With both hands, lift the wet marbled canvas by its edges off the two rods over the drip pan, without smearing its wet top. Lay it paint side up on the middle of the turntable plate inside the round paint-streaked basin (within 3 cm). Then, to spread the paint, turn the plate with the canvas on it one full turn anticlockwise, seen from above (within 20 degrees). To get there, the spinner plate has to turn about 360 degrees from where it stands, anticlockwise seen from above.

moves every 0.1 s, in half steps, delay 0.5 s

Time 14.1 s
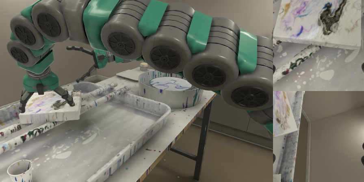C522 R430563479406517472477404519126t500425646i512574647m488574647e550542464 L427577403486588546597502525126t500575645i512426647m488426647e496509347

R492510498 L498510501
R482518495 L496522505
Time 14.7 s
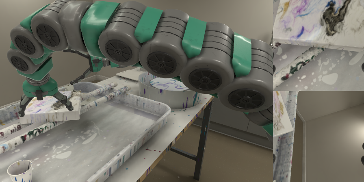C522 R425564479404513474482404521126t500425646i512574647m488574647e545551462 L426580405485587546597504525126t500575645i512426647m488426647e494512348

R480530487 L495534515
R488520481 L495524518
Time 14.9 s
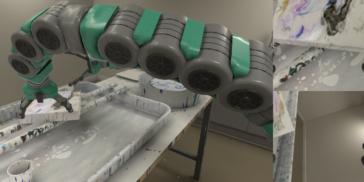C522 R424566478404513474482404521126t500425646i512574647m488574647e544553462 L426582405485587546597504525126t500575645i512426647m488426647e494513349

R495512482498500501500 L495514518
R498506482 L495506515
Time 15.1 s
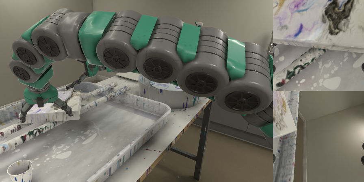C522 R420570477404513474481404520126t500425646i512574647m488574647e541558462 L425588407485588546597504525126t500575645i512426647m488426647e493516350

R502502484 L497502514
R503498482 L498500511
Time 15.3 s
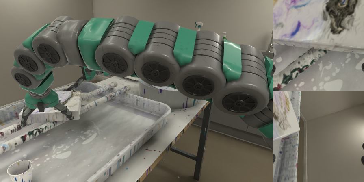C522 R417574476404513474481404521126t500425646i512574647m488574647e539564462 L424592408485588546597503525126t500575645i512426647m488426647e492518351

R502496477 L499498513
R503496475 L500498514503498501500
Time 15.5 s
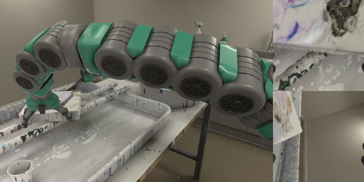C522 R416576474404513474482404521126t500425646i512574647m488574647e537566461 L424594409485588546597503525126t500575645i512426647m488426647e491520353

R500496474t500497499 L500496514t500498501
R497494476 L501492516t500497501
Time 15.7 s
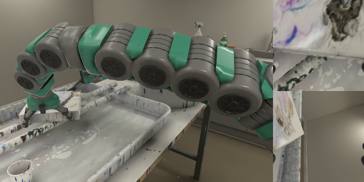C522 R416577472404512474482404521126t500425646i512574647m488574647e537566459 L423595411485588546597503525126t500575645i512426647m488426647e491522355

R498488478t500495498 L501484516
R499482479t500494498 L501476516i500502501
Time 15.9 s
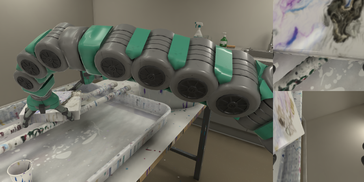C522 R416577472404512475483404520126t500427646i512574647m488574647e537565457 L423595411485588546597503524126t500577645i512426646m488426647e491522356

R498476478t500494497 L503472515t500496502
R499476479t500493497 L503470515
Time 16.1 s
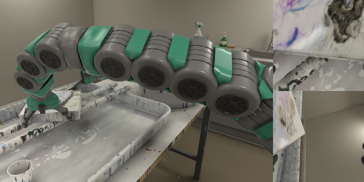C522 R417576472404512475483403518126t500428647i512574647m488574647e538564456 L423595411485588546597503524126t500577645i512425646m488426647e491522356

R498478478 L503474515t500495502i500503501
R499484479 L501480516t500495502
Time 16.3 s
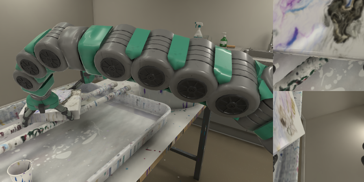C522 R417575472404512476483403517126t500428647i512574647m488574647e538563456 L423594412485588546597503524126t500577645i512425646m488426647e491522356

R498490478 L500488514t500494502
Li500504502
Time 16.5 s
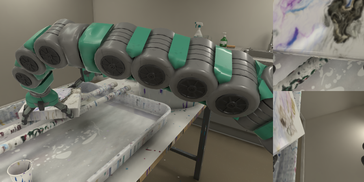C522 R417573472404512476483403517126t500427647i512574647m488574647e538562456 L423591412485587546597504524126t500577644i512425646m488426647e491521356

Rt500496498 Lt500493503
Li500505502
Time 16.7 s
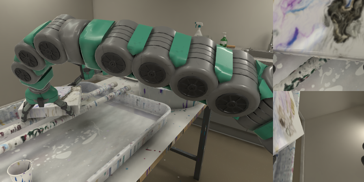C522 R417570472404512476483403517126t500426646i512574647m488574647e538560456 L423588412486588546597503524126t500577645i512425646m488426647e491520356

R500498478 L500496514t500493503
R503492479 L505488518
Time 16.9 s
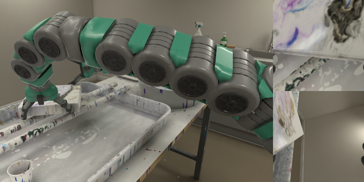C522 R417569472404512476483403517126t500425646i512574647m488574647e538558456 L423587412486588546597503524126t500577645i512424646m488426647e491519356

R510484482 L510480522501498502500t500492503i500505502
R524478489489500498500 L521476532i500506502
R539478501 L531478542502500499500
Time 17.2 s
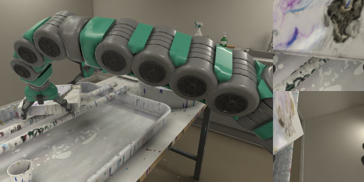C522 R417568472404512476483403516126t500425646i512574647m488574647e538558456 L423587412486588546597503524126t500577645i512424646m488426647e491519356

R555482512488502496500 L545482552502502499500t500491503
R566488522488504496500 L558488560502504499500
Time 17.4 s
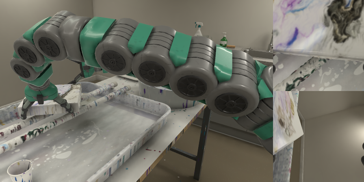C522 R417568472404512476483403516126t500425645i512574647m488574647e538558456 L423587412486588546597503523126t500577645i512425646m488426647e491519356

R579490527488506496500e572430523 L568492568503504501500
R585498533488506496500e580436532 L573492572503506501500t500492503
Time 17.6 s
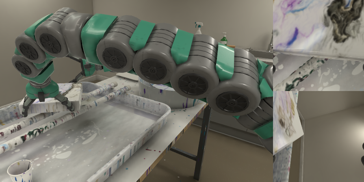C522 R418566473404512476484403516126t500425645i512574647m488574647e539556456 L424584413486588546597504523126t500577645i512425646m488426647e492518356

R590496533488506496500 L578498573500506500500i500505502
R589496535486506497500t500495498 L576496575500506500500
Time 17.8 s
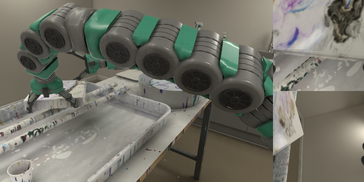C522 R423564476403512477484403516126t500425645i512574647m488574647e543552457 L428582416487588546598503521126t500577645i512426646m488426647e494515357

R589500535486506497500 L579498575502506499500t500493503
R589498535486506497500 L579496578503506501500
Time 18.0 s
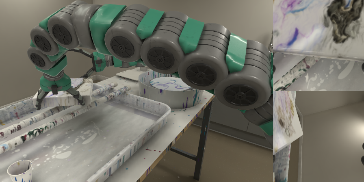C522 R431563481403512480485402516126t500425646i512574647m488574647e549546458 L434581421488588547598503518126t500575645i512426646m488426647e496513358

R589500535486506497500 L579500578503506501500
R589498535486506497500 L579498578502506499500t500494502
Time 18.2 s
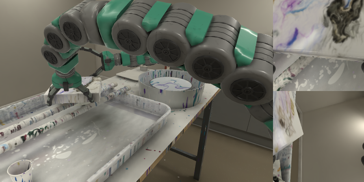C522 R441563487402511484486402517126t500425645i512574647m488574647e557541462 L442581427490588547599504515126t500575646i512426646m488426647e500509359

R589498535486506497500 L580498577502506499500i500507503
R589498535484506498500e589470543 L580500577502506499500
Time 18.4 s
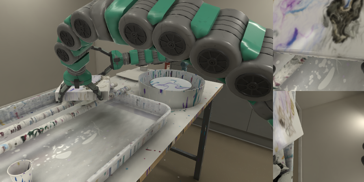C522 R451563493401511487487402518126t500425646i512574647m488574647e566537466 L450581433491588547599504512126t500574646i512425646m488426647e503507361

R590498537484506498500e586472542 L581498578504506500500t500495502
R590500537484506498500e587480535 L581496578503506501500i500508503
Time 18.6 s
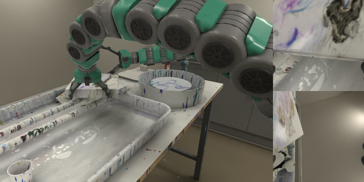C522 R461563499401511491487402518126t500425646i512574647m488574647e576535470 L458581439493588547600504508126t500574646i512425646m488426647e507505364

R588498536484506498500e579482530 L579496578503506501500
R588502536483506499500e578482528 L580498580502506499500
